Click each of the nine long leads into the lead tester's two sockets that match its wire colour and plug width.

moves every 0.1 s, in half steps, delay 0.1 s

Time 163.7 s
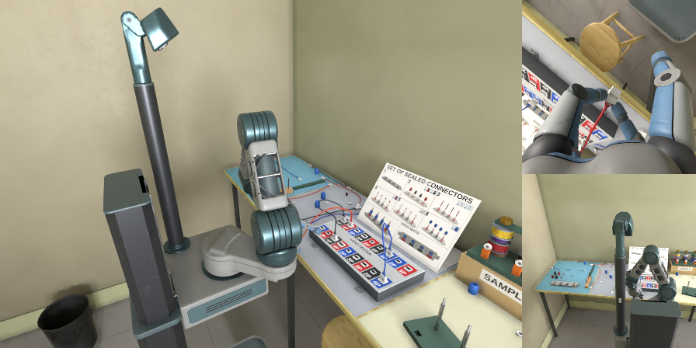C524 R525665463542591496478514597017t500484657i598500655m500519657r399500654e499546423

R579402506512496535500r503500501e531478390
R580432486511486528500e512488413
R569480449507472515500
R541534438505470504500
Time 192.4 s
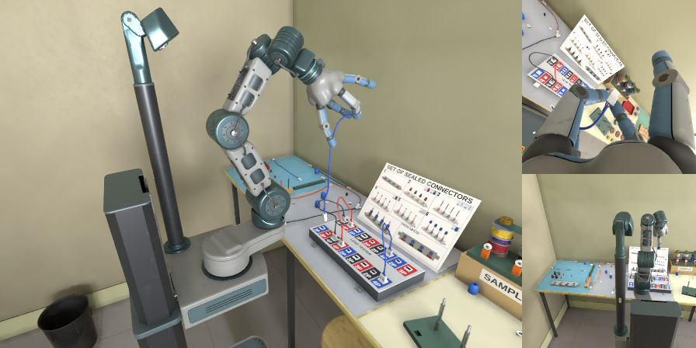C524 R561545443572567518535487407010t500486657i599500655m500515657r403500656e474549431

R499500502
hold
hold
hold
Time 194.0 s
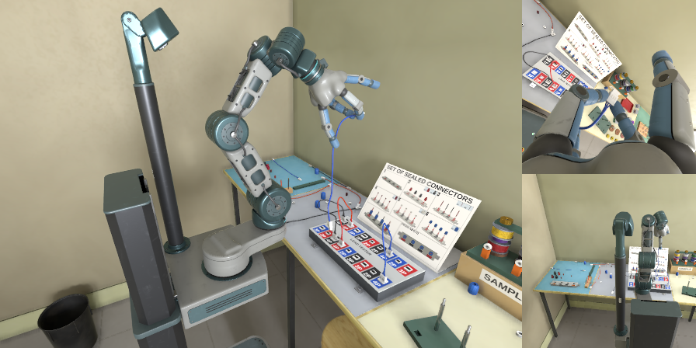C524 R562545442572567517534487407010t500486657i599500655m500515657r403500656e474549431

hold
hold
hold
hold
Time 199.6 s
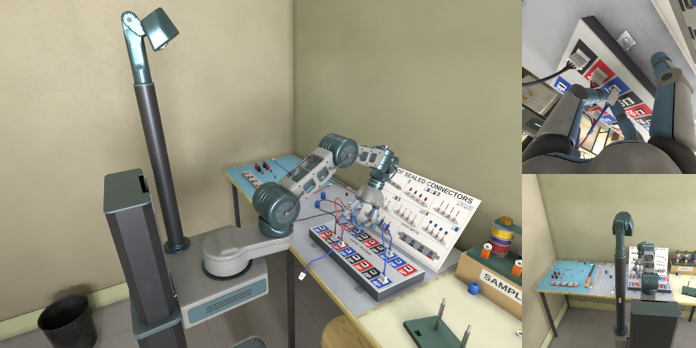C524 R587664484461590481541498409012t500485657i597500656m500516658r403500656e556577461

R491512495497500501500e503506493
R494516498
R502512501
R506508507500498500500
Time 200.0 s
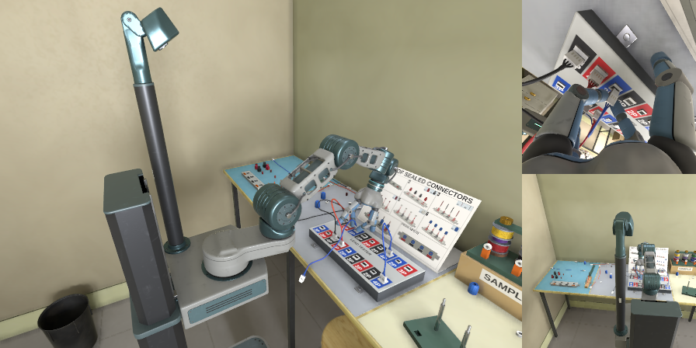C524 R586665483460590481540498408012t500485657i597500656m500516658r403500656e557578460

R509506510
R510504508502500501500
R508504507
R506504502
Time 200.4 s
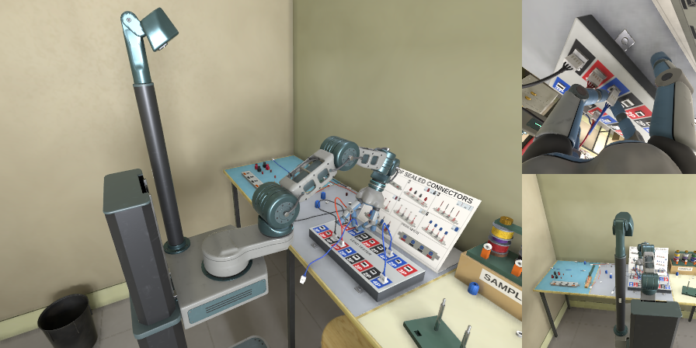C524 R588665484459590482540499409012t500485657i597500656m500516658r403500656e558580461

R504504501
hold
hold
R501500503
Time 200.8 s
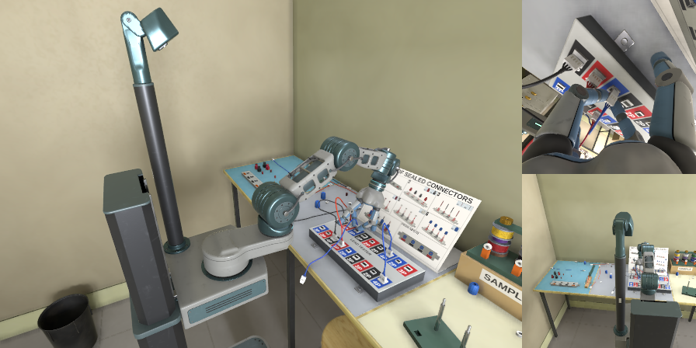C524 R588665484460590481540499409012t500485657i597500656m500516658r403500656e558580461

R497496501
R494494498
R493492497498500499500
R494494498
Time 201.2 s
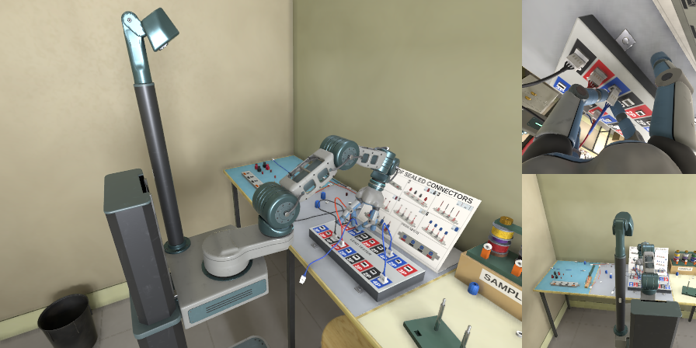C524 R587664484460590481540499408012t500485657i597500656m500516658r403500656e557578461

hold
hold
hold
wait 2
R496502500501496498500
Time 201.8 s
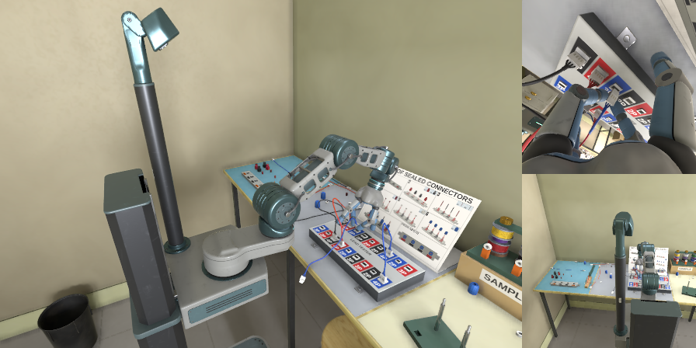C524 R587664484460590481540498408012t500485657i597500656m500516658r403500656e557578461

R491506501501494498500
R492510499
R494514500
R496514500500498500500
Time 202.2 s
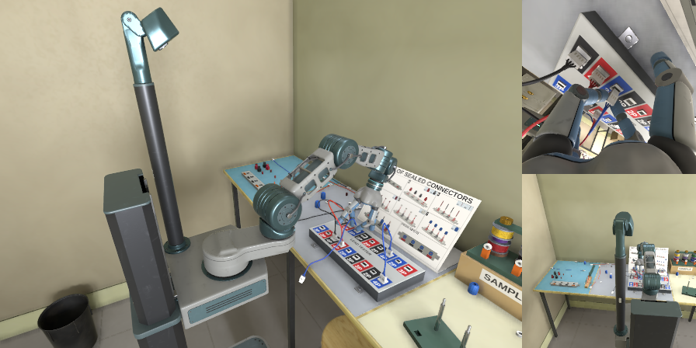C524 R586665484461590481542499409012t500486657i597500656m500517658r403500656e557578460

hold
R498510506
R503508508
R507506509500498500500
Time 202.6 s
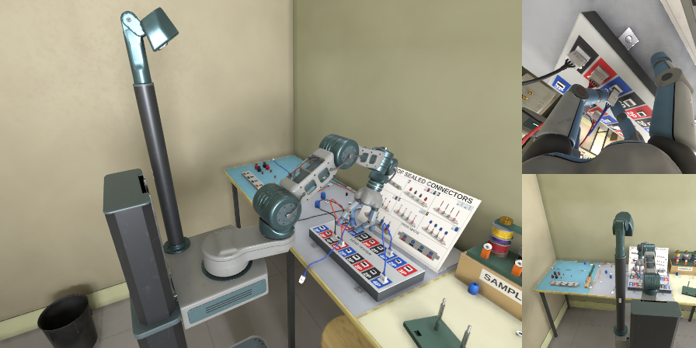C524 R586665484461590481542499409012t500486657i597500656m500517658r403500656e557578460

R509506510
R508504507
hold
R503504503
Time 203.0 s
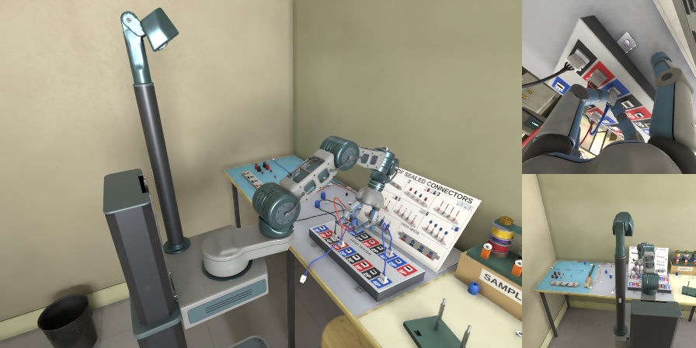C524 R587665485461590481543500410012t500486657i597500656m500517658r403500656e558580461

hold
hold
hold
hold
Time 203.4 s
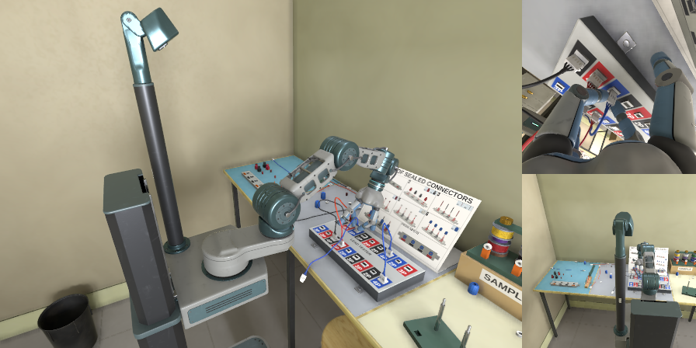C524 R588665485461590481543500410012t500486657i597500656m500517658r403500656e558580461

hold
hold
Rt500511495i504500498m500480489r496500498
Rt500518489i505500498m500470480r495500498
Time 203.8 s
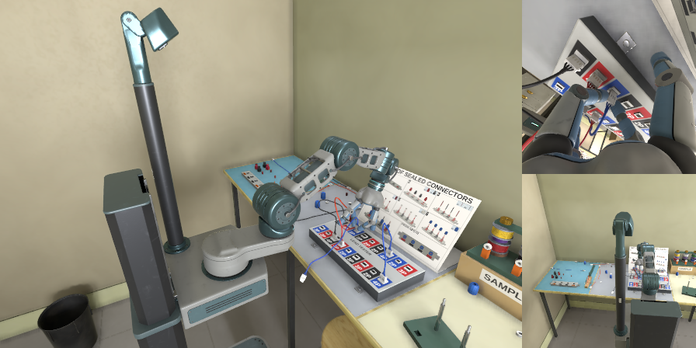C524 R588665485461590481543500410012t500486657i597500655m500516658r402500656e558580461

R501508503t500522487i503500499m500464475r497500499
R504514501i500500501r501500500
R504520501t500521487i498500501m500465475
R502524501i497500501r503500501
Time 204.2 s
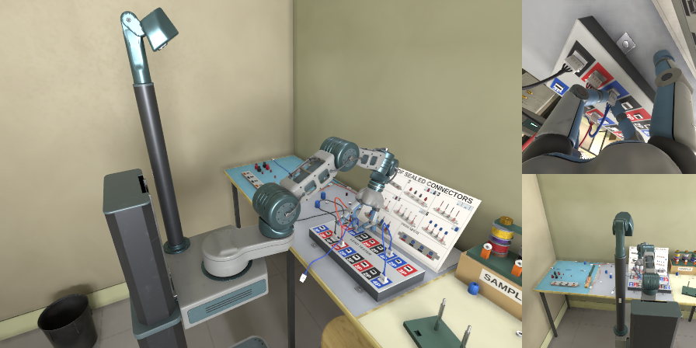C524 R588667485461590481543500410010t500487656i600500655m500516658r401500655e558581461

hold
hold
hold
hold
hold
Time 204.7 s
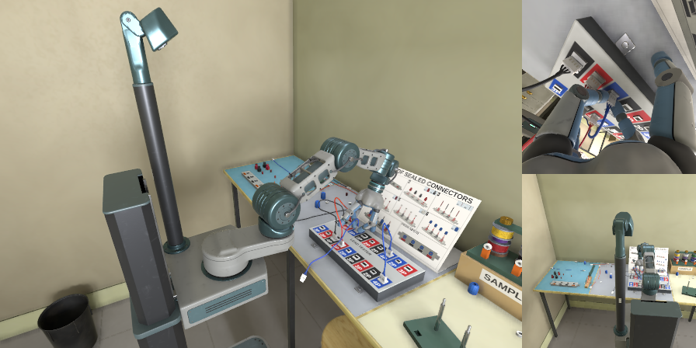C524 R588667485461590481543500410010t500487656i598500655m500516658r402500655e558581461

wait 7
R499510502504500491500
R497504501507500481500t500516491m500472483
R496502499511500476500t500505497m500490495e469452465
R496504499511500476500t500499500m500501500
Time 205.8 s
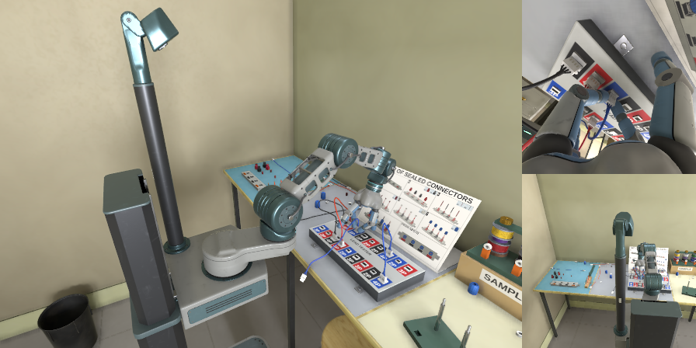C524 R588667485470594486543500410011t500487656i598500655m500516658r402500655e554574456

R497502497506500483500t500497500m500503500
R499500497t500497500m500503500
R503494499502498494500
R506482502504498491500t500498500i503500498m500502500r497500498
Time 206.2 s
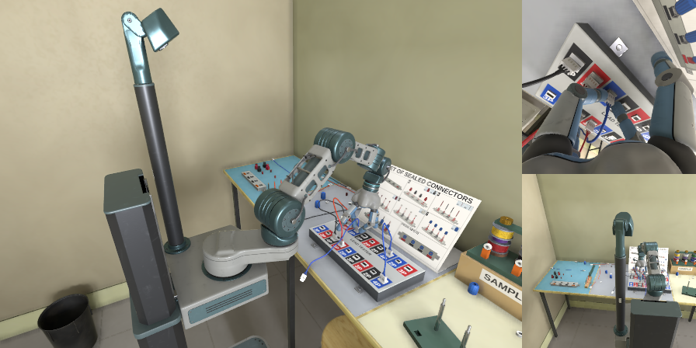C524 R588666485478597490542500409018t500483656i598500655m500519658r402500655e551570453

R512468507506498483500t500499500
R522460510510500480500i503500499
R536452513514500473500t500499501i510500495r490500495
R545444517516500470500t500498501i517500490m500500499r483500490
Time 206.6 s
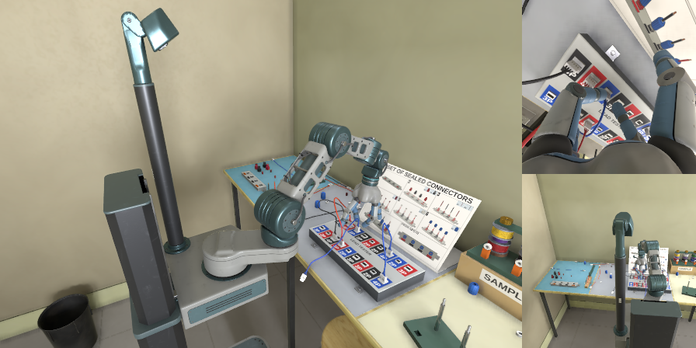C524 R593658487492600497543500410020t500482656i602500653m500521658r398500653e546563450

R552436522515500467500i514500491
R558430526515500467500i512500492r488500491
R560428529513500471500i509500493r491500492
R555424525511500476500i507500494r493500494
